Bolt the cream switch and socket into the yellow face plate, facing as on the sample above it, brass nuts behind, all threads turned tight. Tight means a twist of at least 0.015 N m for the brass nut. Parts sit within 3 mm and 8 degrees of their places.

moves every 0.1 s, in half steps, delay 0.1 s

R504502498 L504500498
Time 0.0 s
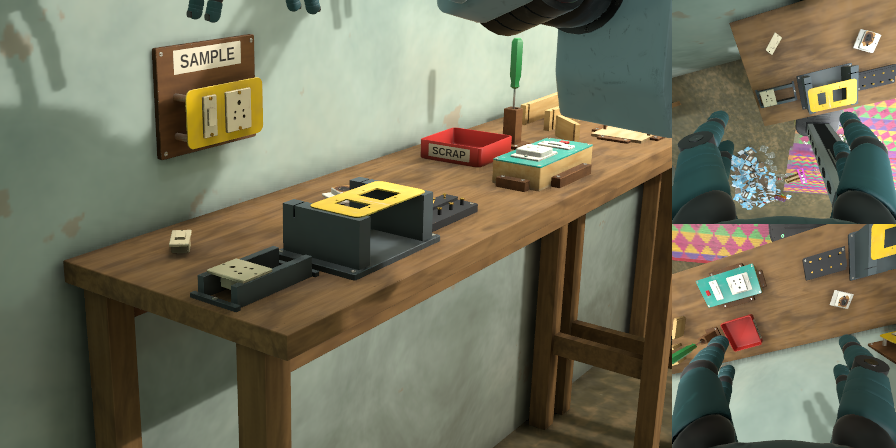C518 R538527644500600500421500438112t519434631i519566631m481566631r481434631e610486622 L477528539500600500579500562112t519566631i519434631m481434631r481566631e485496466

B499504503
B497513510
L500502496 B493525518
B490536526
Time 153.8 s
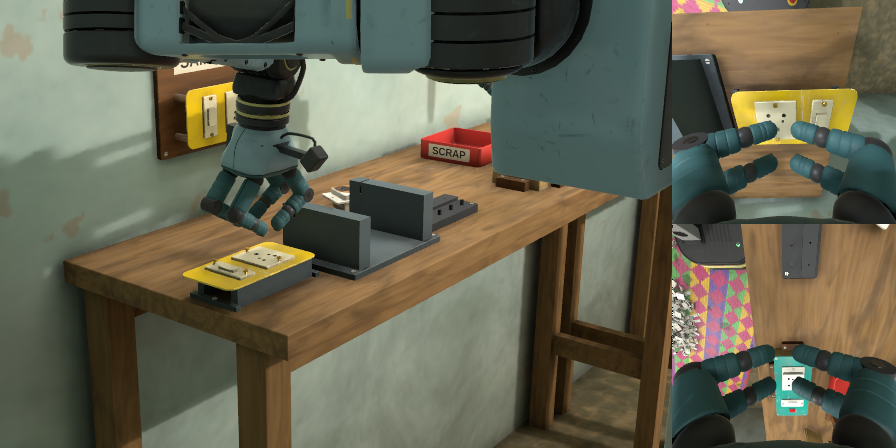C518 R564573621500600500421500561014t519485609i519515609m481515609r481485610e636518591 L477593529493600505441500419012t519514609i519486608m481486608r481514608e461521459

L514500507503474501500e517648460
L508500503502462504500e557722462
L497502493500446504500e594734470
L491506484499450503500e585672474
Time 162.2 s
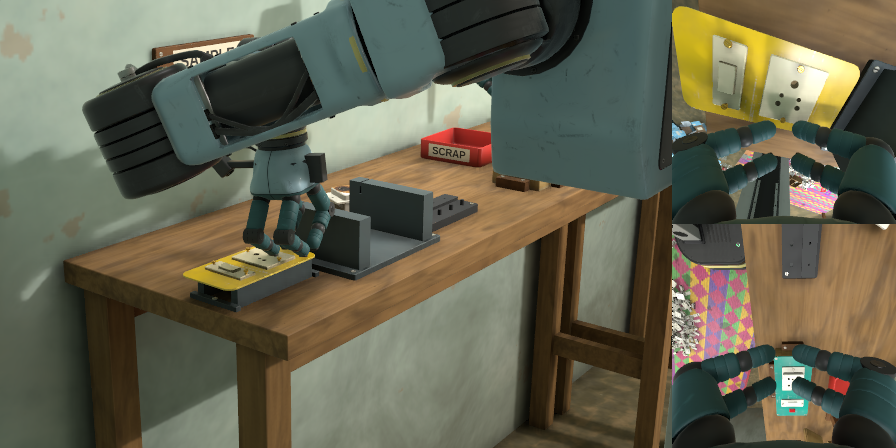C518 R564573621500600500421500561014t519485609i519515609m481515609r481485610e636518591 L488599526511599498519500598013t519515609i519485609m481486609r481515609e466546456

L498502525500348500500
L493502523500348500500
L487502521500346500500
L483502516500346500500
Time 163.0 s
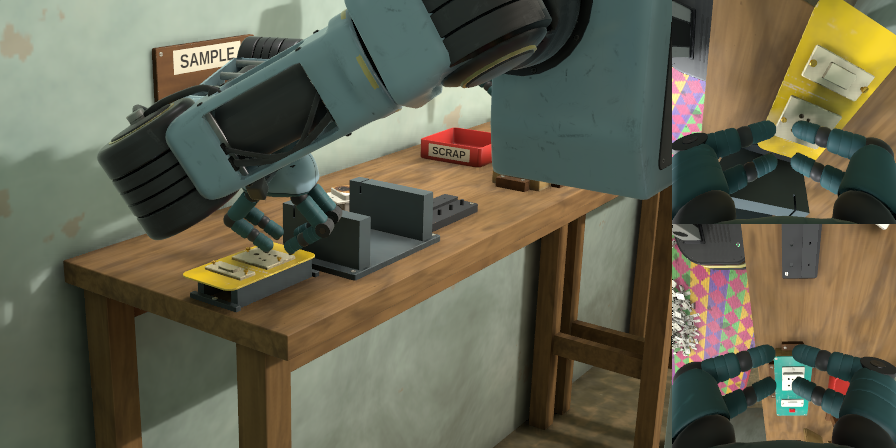C518 R564573621500600500421500561014t519485609i519515609m481515609r481485610e636518591 L484599532501599511400500506013t519515609i519485609m481486609r481515609e470553455

L482500493501348502500
L484502488501348502500
L487502486501352502500
L491508489500382500500
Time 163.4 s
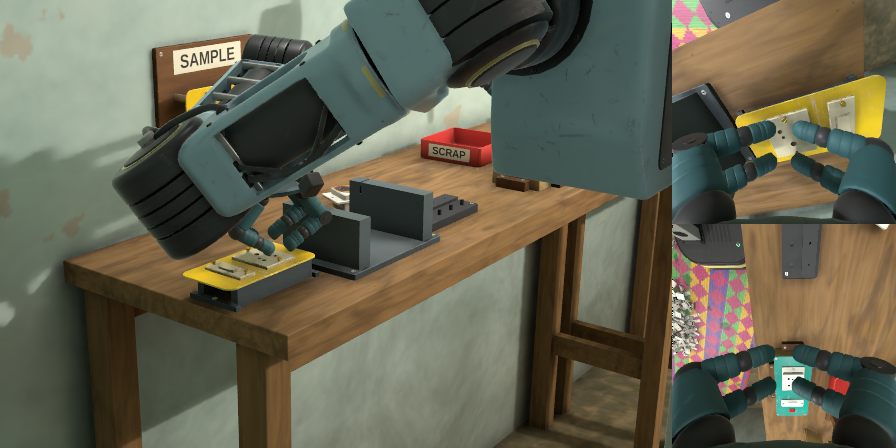C518 R564573621500600500421500561014t519485609i519515609m481515609r481485610e636518591 L480599530492599507437500423013t519515609i519485609m481486609r481515609e473558455

L494514492500418500500
L498512495500454500500
L501508497
hold
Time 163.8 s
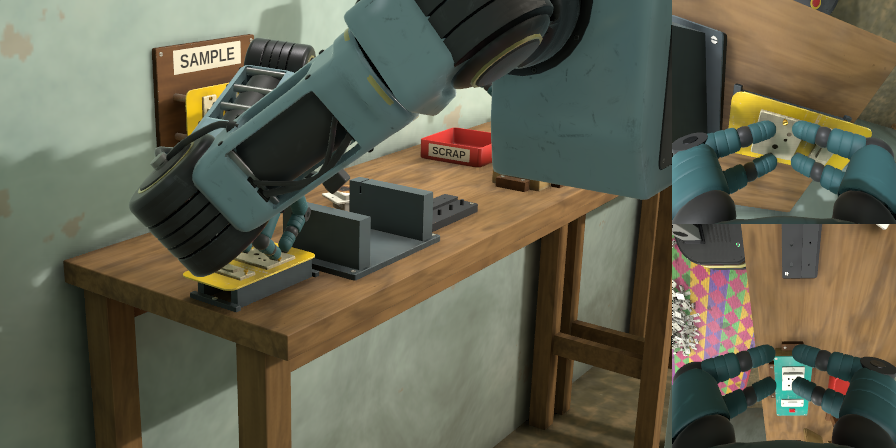C518 R564573621500600500421500561014t519485609i519515609m481515609r481485610e636518591 L478600529490599504468500405013t519515609i519485609m481486609r481515609e475560456

hold
hold
hold
Lt500495500i500505500m500505500r500495500
hold
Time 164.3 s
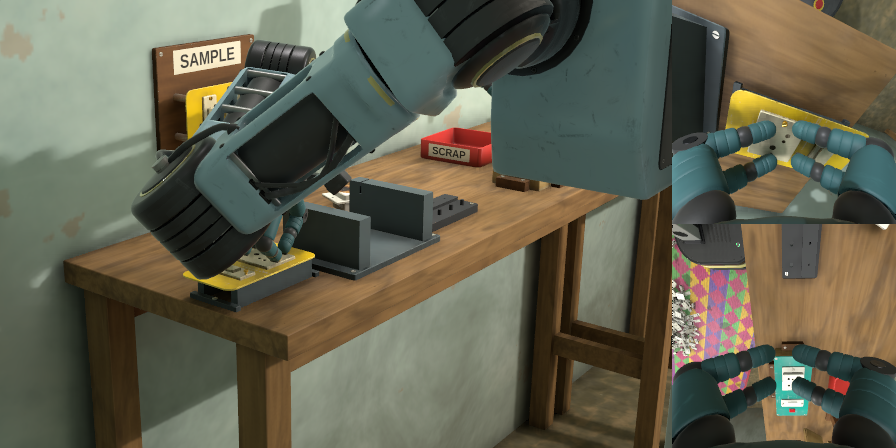C518 R564573621500600500421500561014t519485609i519515609m481515609r481485610e636518591 L479600529490599504469500405012t519514609i519486609m481486609r481514609e475561456

Lt500495500m500505500r500495500
Lt500495500i500505500m500505500r500495500
Lt500495500i500505500m500505500r500495500
Lt500495500i500505500m500505500r500495500
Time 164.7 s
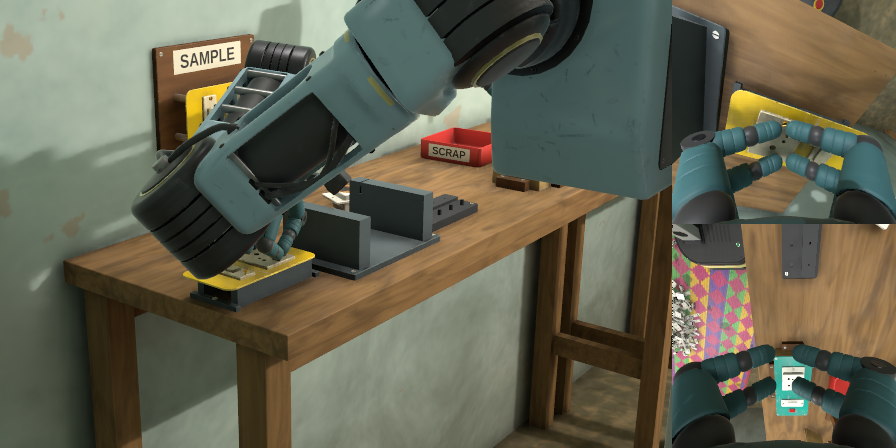C518 R564573621500600500421500561014t519485609i519515609m481515609r481485610e636518591 L479600529490599504469500405000t519507609i519492609m481492609r481508609e475561456

L503502501t500499499i500501499m500502499r500498499
L505504502498508501500t500498498i500503498m500503498r500496498
L508504508498550501500t500498498
L511502515500598500500m500503498
